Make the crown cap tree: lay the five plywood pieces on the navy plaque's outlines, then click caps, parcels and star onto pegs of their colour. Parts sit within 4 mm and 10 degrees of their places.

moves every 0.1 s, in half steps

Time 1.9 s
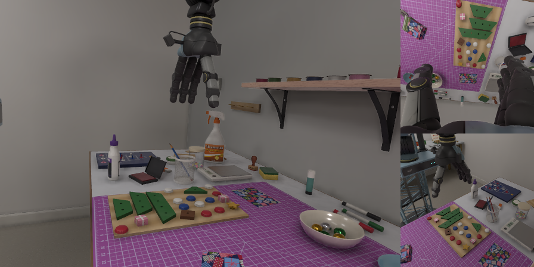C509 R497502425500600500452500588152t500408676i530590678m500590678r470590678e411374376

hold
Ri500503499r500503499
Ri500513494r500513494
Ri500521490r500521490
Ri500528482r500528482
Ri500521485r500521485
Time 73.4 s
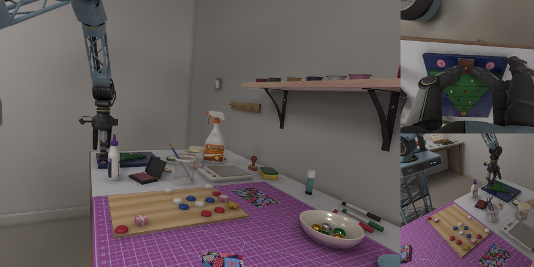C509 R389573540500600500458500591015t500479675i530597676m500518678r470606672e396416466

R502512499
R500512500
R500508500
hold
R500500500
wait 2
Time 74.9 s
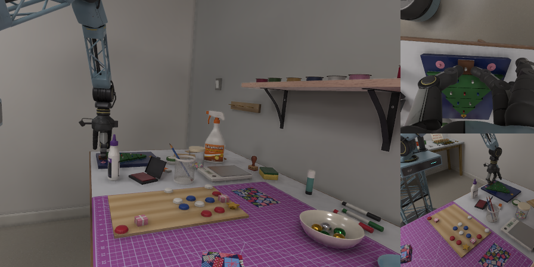C509 R389575540500600500458500591016t500479675i530615665m500518677r470616664e396417466

Rt500496501i500515489m500505501r500510492
R500498500t500496501m500503501r500505495
R502490499r500503497
R503480497r500503497
R511464494t500499500r500503497
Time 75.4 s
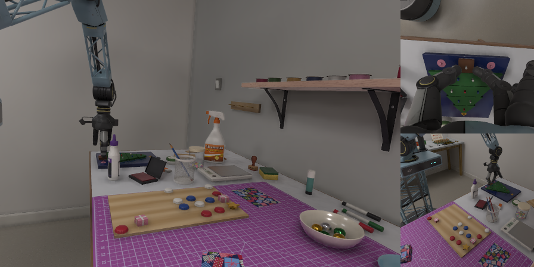C509 R389573540500600500458500591024t500475676i530625657m500522678r470621660e396416466

R518452490500504500500t500501500
R534438480500514500500r500505496
R547432470500526500500
R560426459500540500500
R568426452501550502500r500501499
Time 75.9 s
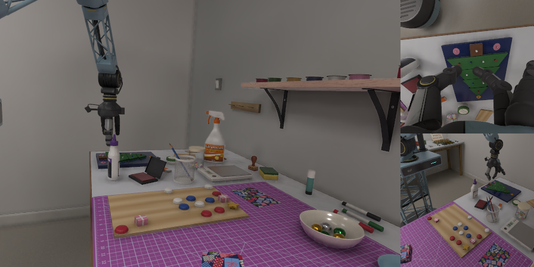C509 R400557533500600500477500597023t500476676i530625657m500522678r470625656e398405455

R576430443498556501500
R579434440498556501500
R578440438498556501500
R580444437500556500500
R581450433500556500500
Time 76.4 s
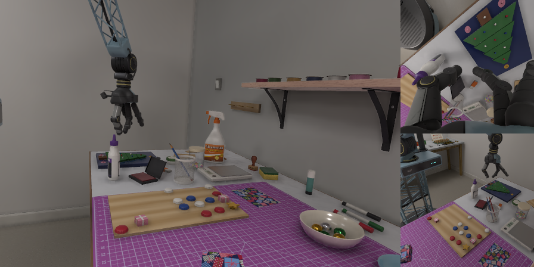C509 R420541518500600501526499597023t500476676i530625657m500522678r470625657e399392440

R582454430498554501500
R582460429498554501500
R583466426498556501500
R582474424497556499500
R585480421497556499500
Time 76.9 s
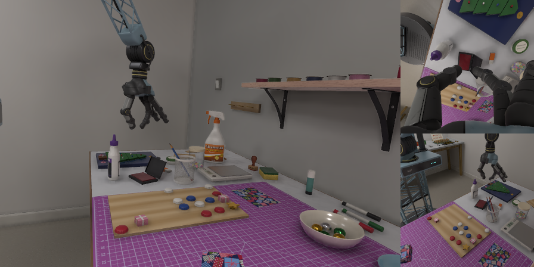C509 R438533502500600500564500576023t500476676i530625657m500522678r470625657e400384427

R583488420499554498500
R582496418500554500500
R580506418500554500500
R580518418498556501500
R576532418497556499500
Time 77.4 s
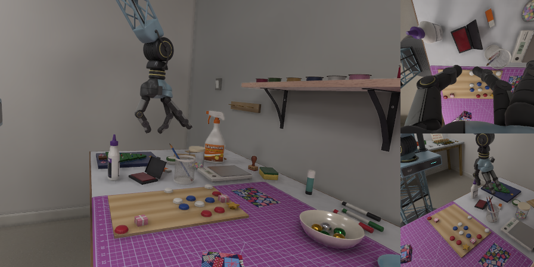C509 R461534480499600500594501533023t500476676i530625657m500522678r470625657e404382421

R570542420499556498500
R561558425499554498500
R556570429500554500500
R546586436500554500500
R538592443499556498500
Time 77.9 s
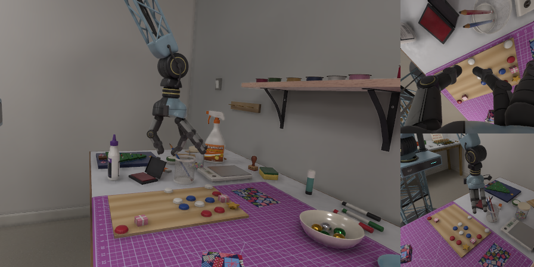C509 R475551462499600500599501486023t500476676i530625657m500522678r470625657e415389423

R525596456499552498500
R518592466499546498500
R511582475499534498500
R505566484499522498500
R501544491
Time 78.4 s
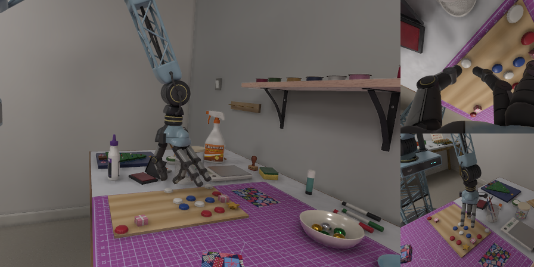C509 R479571455500600500590500456023t500476676i530625657m500522678r470625657e426401431

R501526496
R500512500500500500500
hold
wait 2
Rt500502500m500498500
Rt500504500m500495500
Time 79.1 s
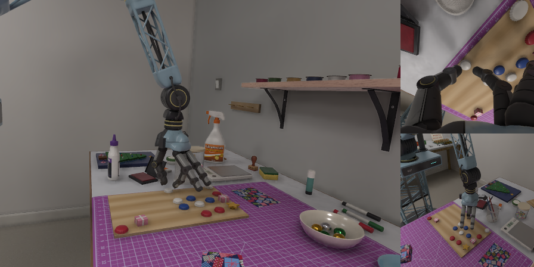C509 R479573455500600500589500455023t500476676i530625657m500522678r470625657e428404432

Rt500503499i500499501m500495498r500499501
R499500498t500501500i500500499m500499500r500500499
Rt500501500i500499500m500498500r500500499
R500504500t500504499i500498502m500494499r500498502
R499508503t500502500i500501499m500499500r500501499
